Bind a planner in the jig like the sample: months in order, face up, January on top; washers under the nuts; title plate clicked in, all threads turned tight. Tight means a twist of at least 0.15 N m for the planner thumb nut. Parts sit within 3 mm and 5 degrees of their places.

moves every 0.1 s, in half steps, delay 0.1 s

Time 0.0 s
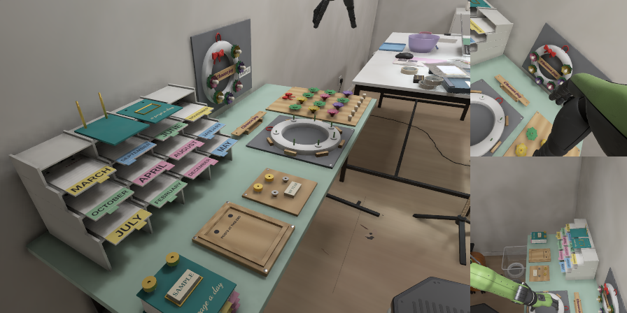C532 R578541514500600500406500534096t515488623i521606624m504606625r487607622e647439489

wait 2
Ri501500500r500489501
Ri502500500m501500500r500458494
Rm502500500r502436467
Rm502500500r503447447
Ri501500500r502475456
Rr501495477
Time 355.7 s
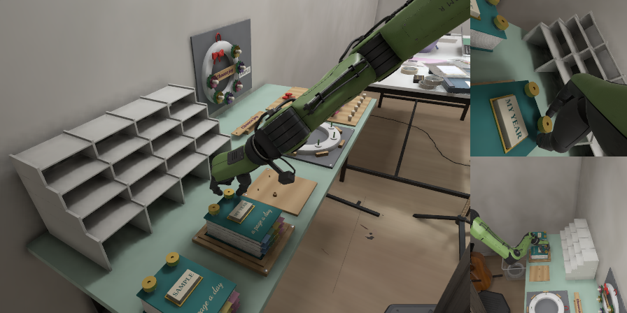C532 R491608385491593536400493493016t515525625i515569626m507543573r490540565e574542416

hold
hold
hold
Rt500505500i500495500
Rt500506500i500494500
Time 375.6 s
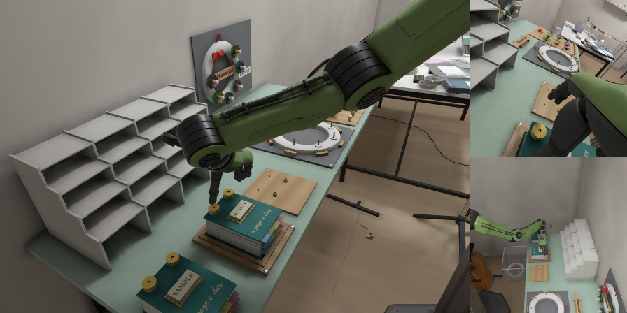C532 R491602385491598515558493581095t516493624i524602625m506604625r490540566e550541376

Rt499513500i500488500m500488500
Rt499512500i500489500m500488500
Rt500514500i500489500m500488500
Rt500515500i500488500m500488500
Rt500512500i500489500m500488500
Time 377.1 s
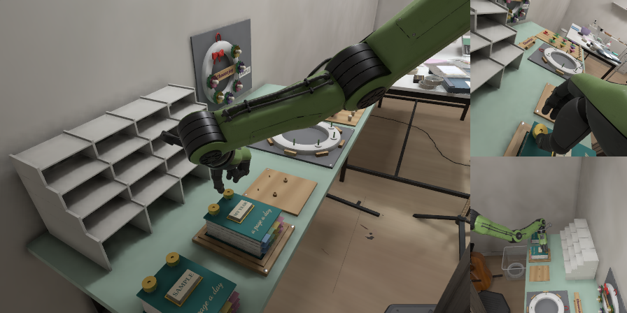C532 R488599385489599511544495589032t515523624i524570625m506570625r490540566e551542380

R468454495495430496500i499500500
R474460491499426496500
R482472483503426493500
R487494477503426493500
R491516475504426495500
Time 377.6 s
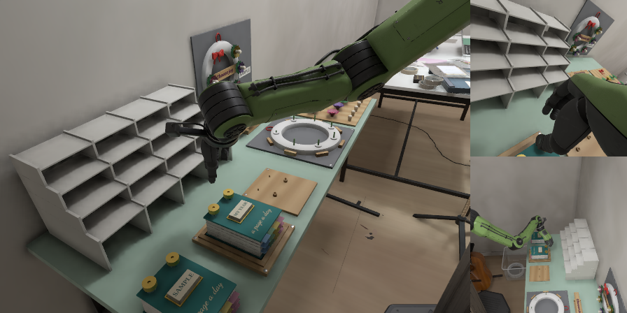C532 R482591382490599503477495597032t515523624i523570625m506570625r490540566e557543393

R496532472504426495500
R501540468505426497500
R507544467505428497500
R512544468506432498500
R511544476503452498500
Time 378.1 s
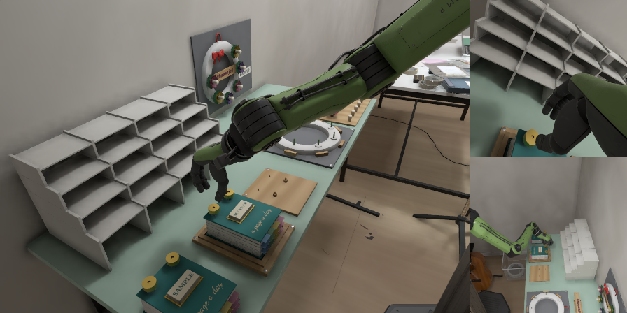C532 R483601374492600503420492559032t515523624i523570625m506570625r490540566e567547402

R505544489499478498500
R501532497
R500514500499500498500
R500502500
hold
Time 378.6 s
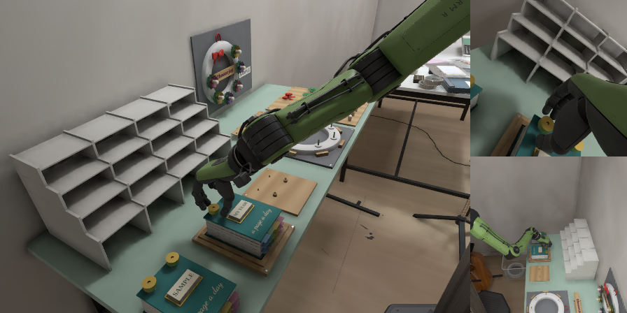C532 R483608372493600501414493551032t515523624i523570625m506570625r490540566e569548401

Rt500501500m500499500
Rt500504500i500496500m500495500
hold
Rt500504500m500495500
Rt500503500i500496500m500495500
Rt500503500m501500500
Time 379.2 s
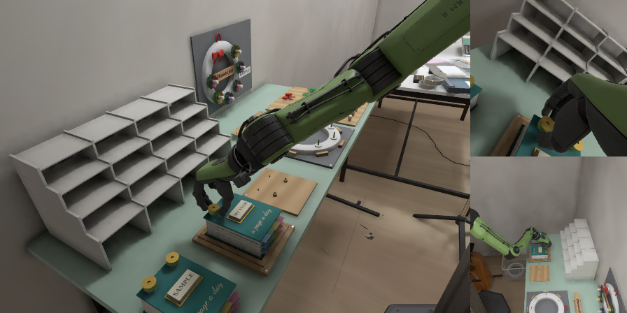C532 R483608372493600501414493551022t515528624i523565625m506565626r490540566e569548401

Rt500503500i500496500m500501500
Rt500504500i500501500
Rt500501500i500499500m499498500
Rt501509498i499495499m500493498r500500499
Rt501518494i499489497m500489496r500500497
hold
Rt501515495r500500497
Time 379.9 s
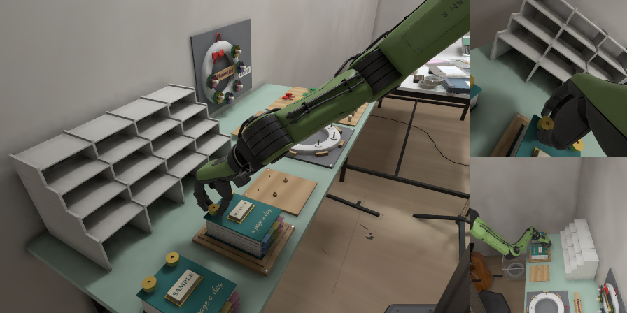C532 R483608372493600501414493551017t516531624i524563625m507564625r490540563e569548401

R500498500499508498500r500500497
R500498500497522495500t501517495i498490497m499491497
R498500501494534494500t501515495i498491497m499492497r500500497
R498500501493544493500t502516495m499491497r500501497
R501500502493550493500m500492497
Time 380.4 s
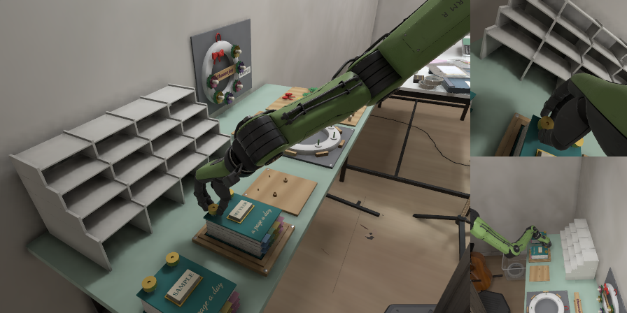C532 R483608372496600499426498567017t514531624i524562625m506563625r490540560e565549395

R501500502493552493500t504517495m500491497r500501498
R501500502494552494500t505520493i498490497m500490496r500501498
R501500502495552496500t505522492i498489497m500489496
R501500502496552498500t506523492r500501499
R503500501496552498500r500501499
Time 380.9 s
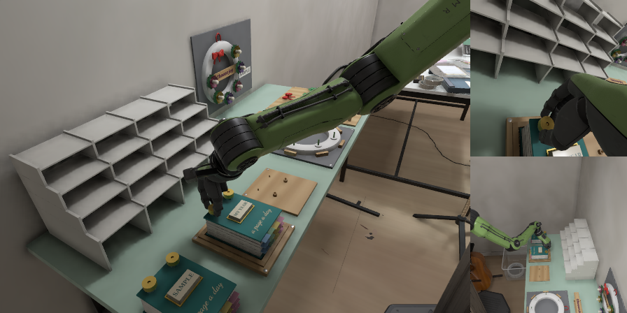C532 R483608373499600493466506594016t513531624i524562625m507563625r490542556e558547383

R503498501497552499500
R502500499497552499500
R502500499500546500500
R502498499500538500500
R502500499500524500500t507524491
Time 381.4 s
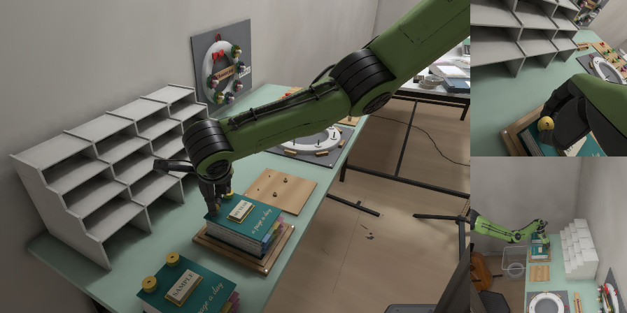C532 R483608373496600493512508599016t513531624i524561625m507563625r490543556e550542373

hold
hold
R500500500500492500500t508522492i498491497m499490496
R500500500500480500500t504510497i499496498m499495498
R500498500500448500500t499500500i500501500m500501500
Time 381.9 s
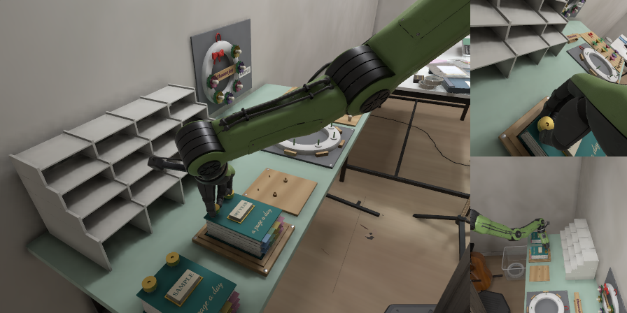C532 R483608373496600493515508599016t513531624i524562625m507563625r490543556e551542374

R500500500503416501500t499498500i500502500m500502500
R502500499506402501500t498497500i500502500m501504500
R501500497509402503500t499497499i500503500m500504500
R497500495510416508500t500496500i500504500m500504500r500499503
R498502494508436509500t501497500i500504500r500498506
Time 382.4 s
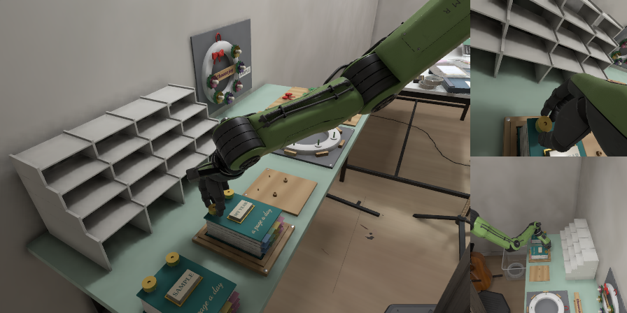C532 R483608373499600497441502581025t513526624i524565625m507567625r490543556e564549393

R501500497503466505500t502499500r500497507
R501500497501490502500t502500500r500498506
Rr500500505
Rr500500503
hold
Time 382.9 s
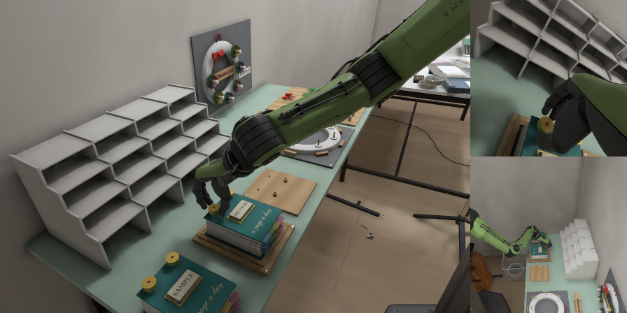C532 R483608372497600500424498565029t515525624i524569625m507569625r490540565e566549397

Rr500500501
Rt500504500i500496500m499495500
hold
R500500500t500504500i500496500m500495500
Rt500504500i500495500m500495500
Rm501500500
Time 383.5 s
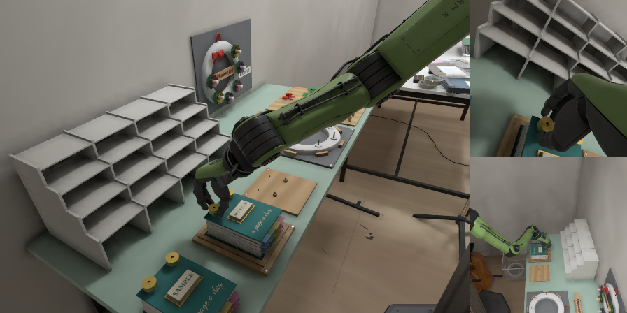C532 R483608372497600500425498566021t515528624i524565625m506564625r490540566e566549397

Rt500499500i500495500
Rt500505499i499498500m500497499
Rt501514496i498495498m499491497r500500498
Rt502518494i498493497m499490496r500500497
Rt502517495
R501500502499506498500t502518494i499492497m500490496r500500497
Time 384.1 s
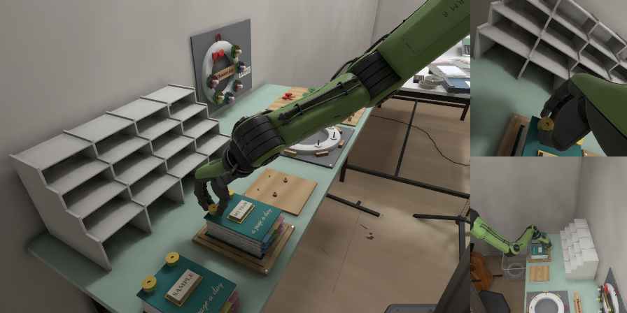C532 R483608372497600499425498566017t515530624i524562625m506563625r490540563e566549397

R500500500498518497500t503520494i499490497m499489496r500500497
R500500500495534496500t503523493m499488496
R501500502494546494500t504524492i498489497m499487495r500500497
R501500502494552494500
R501500502493556497500r500501497
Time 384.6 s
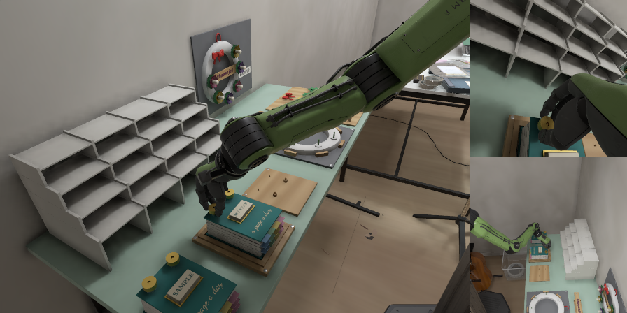C532 R483608372500600495450504587016t513531624i525561625m506562625r490540559e561548388

R501500502494556499500
R503498501496556498500
R503498501498550497500t509523491r500501498
R502500499499540498500
R502498499500528500500
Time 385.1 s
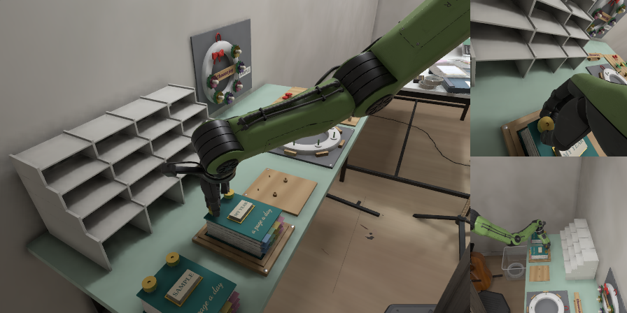C532 R483608373498600492496508600015t510531624i525561625m506562625r490542556e554545377

R502498499500514500500t511523492i497489496r500501499
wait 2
Rt510523492i497487495m500491496
Rt507516495i498490497m500494497
Rt502505499i499497499m500498499
Rt500499500i500501500m500501500
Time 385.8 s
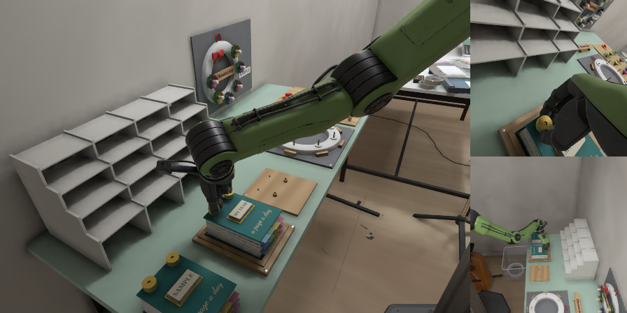C532 R484608373497600492502508600016t512530624i525563626m506560625r490543555e553544376

Rt500498500i500502500m500502500
R497498499t501497500i500503500m500503500
Rt501496500i500504500m500505500r500500501
Rt502493500i499506500m500509500r500498505
Rt502495500m500509500r500498507
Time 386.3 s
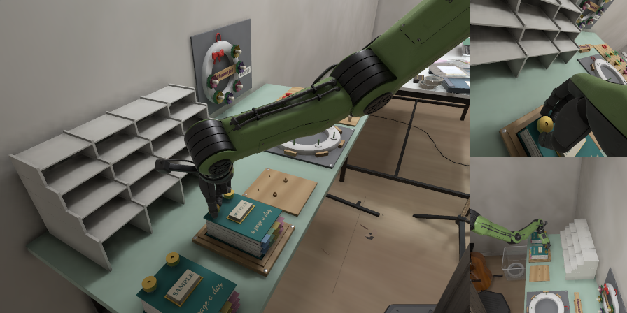C532 R483608373497600492502508600027t513526624i525568626m506567625r490542557e553544376

Rt502497500m500505500r500498508
Rm500501500
Rm500499500r500500504
Rm500499500r500500502
R500496500
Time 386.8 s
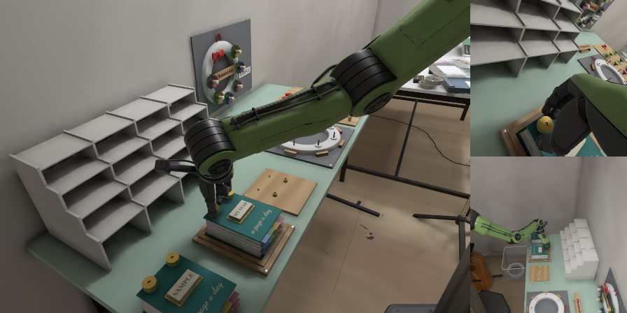C532 R483608373497600492502508600033t514523624i524571626m506571625r490541565e553544376

R501482502503498501500
R502472506504494502500
R506478513506486501500
R509486518507480503500
R512490518507478503500
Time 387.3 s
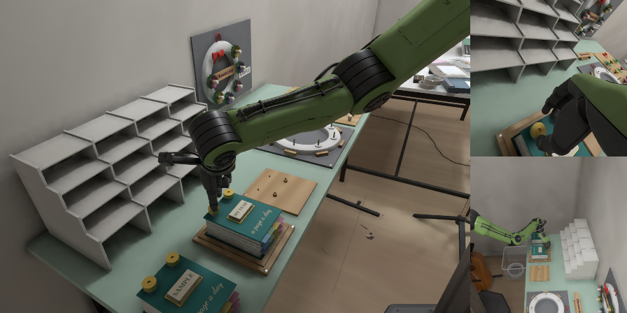C532 R484603375496600496492504600033t514523624i524571626m506571625r490540566e556545382

R513490520507474503500
R518492524511460502500
R521494527513452501500
R518498524511454502500
R512502518508460502500
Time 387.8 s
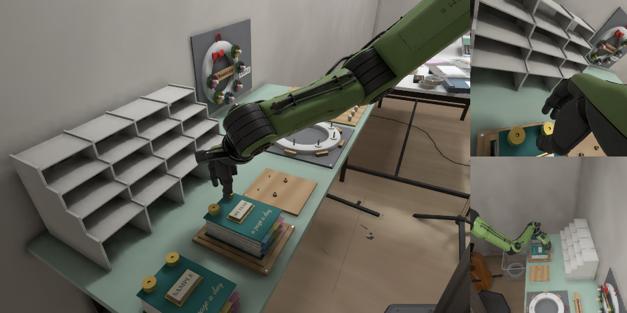C532 R489601382494600504457494590033t514523624i524571626m506571625r490540566e565547399

R511504512507466500500
R507506507507470500500
R506510506504472499500
R506516506503476498500
R505526504501486497500
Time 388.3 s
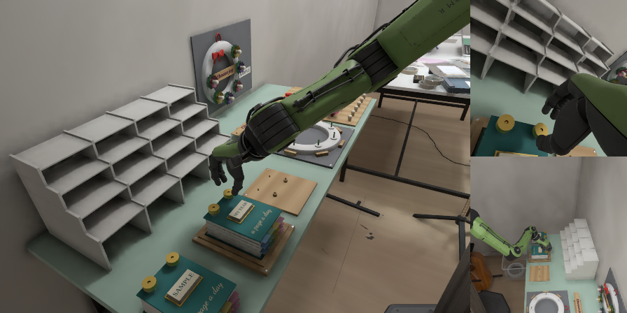C532 R491604385493599508432490573033t514523624i524571626m506571625r490540566e570545408

R501532502496494498500
R499522498
hold
R500498500
hold
Rt501504500i500494499m500495500
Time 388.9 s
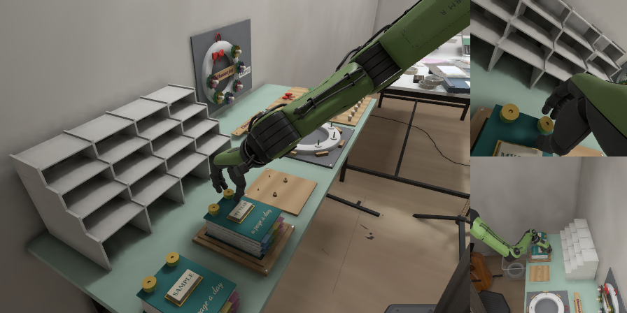C532 R491608385494600506431491572033t514523624i524571626m506571625r490540566e571546407

hold
Ri500494500
Rt500503500i500496500m500495500
Rt500503500i500496500m500495500
hold
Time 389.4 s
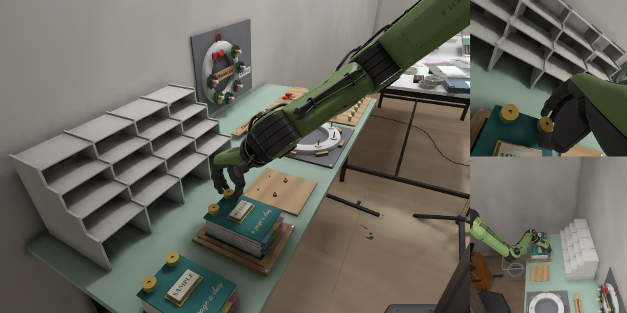C532 R491608385494600506431491572021t515527624i524564625m506564625r490540566e571546407

Rt500503500i499500500m500501500
Rt500501500i499499500m500499500
Rt501509498i499495499m500494498r500500499
Rt502518495i499489497m500489496r500500497
R500500500500502500500t502522492i498487495m500487494
R502500499499514498500i498488496r500500497
R502500499498528497500t501523492i498487496m499488495r500500497
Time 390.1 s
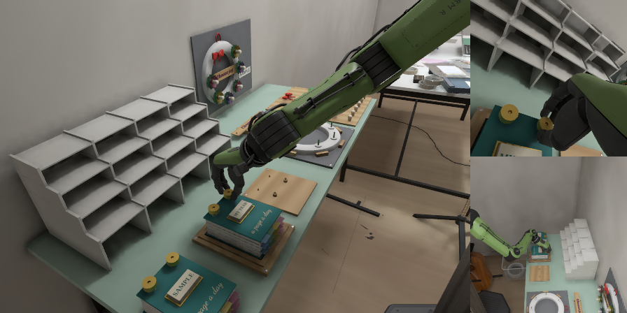C532 R491608385494600506432491573017t516530624i524562625m506562625r490540563e570547406

R499500498498540497500t501518494i498489497m499490496
R500500500496548498500t502519494m499489496r500500497
R502500499496552498500t505522493i497488496m500487495r500501497
R502500499496554498500
R502500499499554498500r500501497
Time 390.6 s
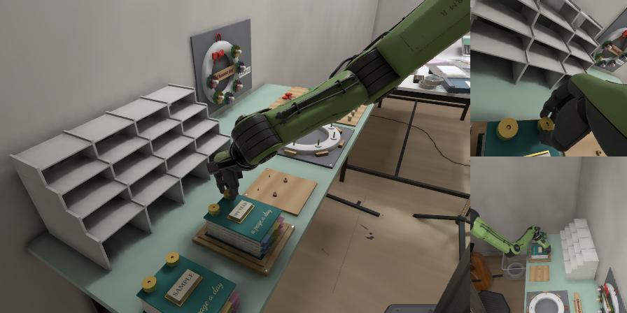C532 R491608385499600504468496595016t513531624i524561625m506562625r490541559e563548394

R502500499500554500500t506522492
R502500499500554500500
R502500499502552499500t507522492r500501499
R500500500502552499500
R499500498503550501500
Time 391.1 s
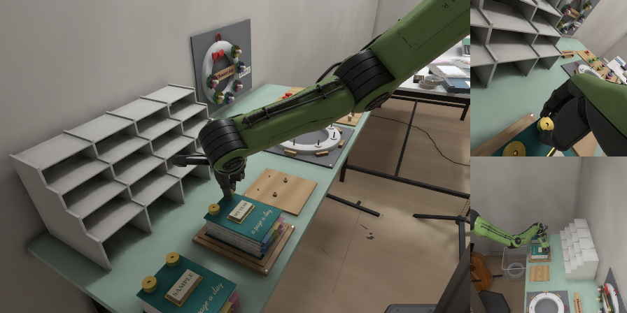C532 R491608385501600505523495597016t513531624i524561625m507562626r490542556e553544380

R501500497503540501500
R502500499502528499500
R502500499500516500500
Rt508522492m498486494
hold
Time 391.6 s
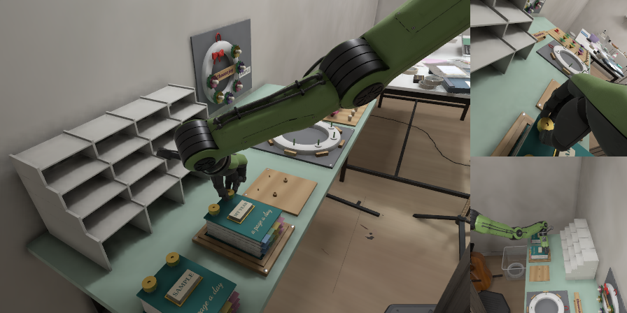C532 R491608385503600505544494590016t513531624i524561625m507562626r490543556e547538373

hold
R502500499500494500500t506516495i499492497m500491496
R502500499500484500500t502505499i500498499m501497499
R502500499498460501500t499499500i500501500m501501500
R503500498496438501500t499498500i499502500m500503500
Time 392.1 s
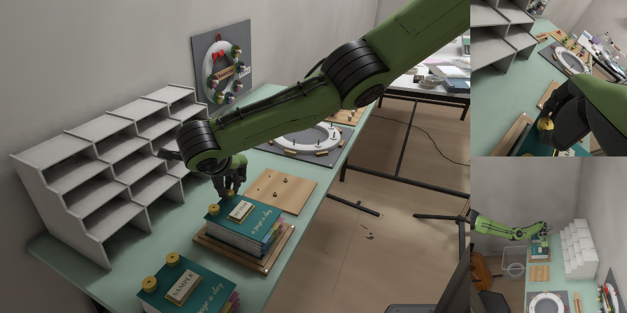C532 R491608385502600505535494593017t514530624i525562625m506563626r490543556e552542378

R503500501497422499500t499496500i499503500m500504500
R501500502498408501500t499496500i499504500m500505500r500500501
R502500499501408502500t501496500i500505500m500505500r500498505
R499500498504424502500i500503500r500497506
R499500498504448502500m500501500r500498507
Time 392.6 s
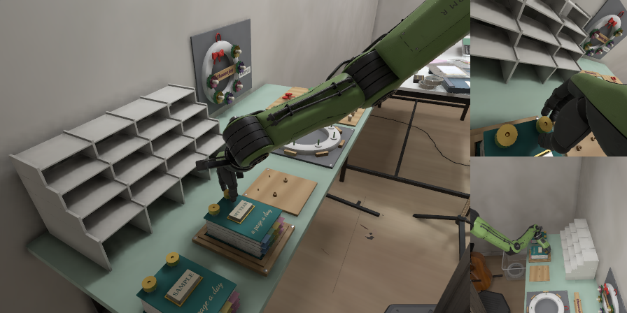C532 R491608385497600505454494589029t513525624i524569626m506569626r490541560e567548400

R499502498503474501500t501500501r500500505
R499502498500494500500r500500504
hold
Rt501500500
Rt501507500i500494500m500494500r500500501
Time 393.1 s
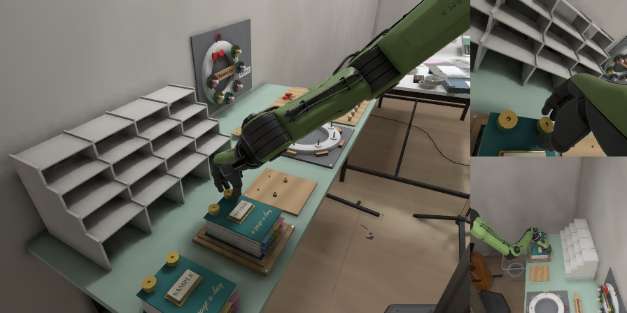C532 R491608385496600506444493583029t514525625i524569626m506569626r490540566e568548402

hold
Ri500494500m500494500
Rt500501499i500494499m500494499
Rt500503499i500498499m500498499
Rt501512497i499495499m500495498r500500499
Rt502521493i498492497m500492496r500500497
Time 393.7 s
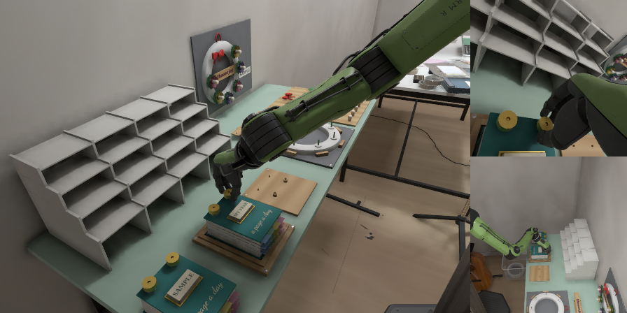C532 R491608385496600506444493583019t515529625i524563625m506562626r490540566e568548402

Rt503528490i498488496m500489495
R500500500500506500500t503526491r500500497
R500498500499518498500i498488496m499488495r500500497
R499498498497532499500r500500497
R499500498497544499500r500500497
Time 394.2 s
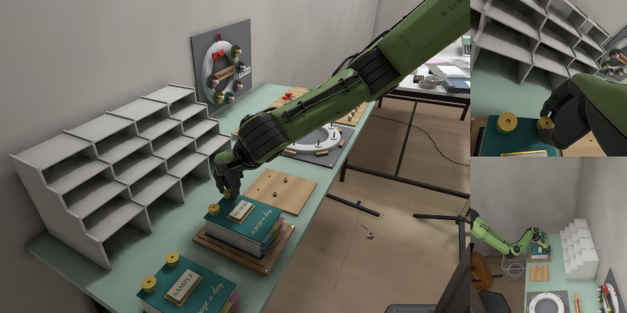C532 R491608385498600505456495590016t513531624i525562625m506562625r490540561e566548399

R500500500497552499500
R500498500499556498500t508524491i497488496r500501497
R500498500500556500500
R498498501500554500500
R500498500502550499500t512524491i497488496r500501498
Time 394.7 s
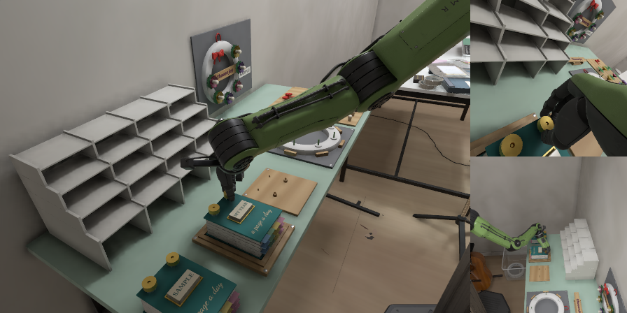C532 R491608385500600504510496599015t510532624i524562625m505563626r490541558e557546385

R500500500502542499500
R500500500502530499500
R501498502500514500500t512524491m500487494r499502499
hold
Rt513524491i497487495
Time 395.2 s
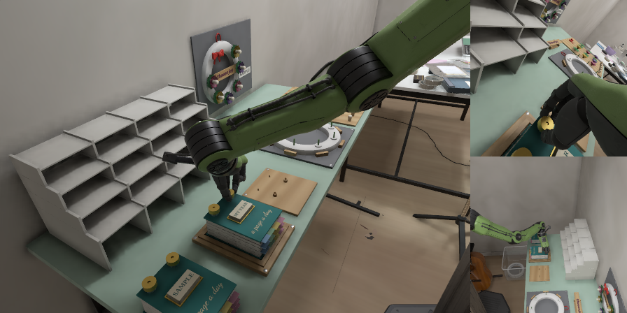C532 R491608385502600505527495596015t510532624i525562625m505562625r489543555e552543378

hold
Rt508514496i498493498m500493497
Rt500501500i500499500m500499500
R500498500500502500500t499499500i500502500m500502500
Rt500498500i500503500m500503500
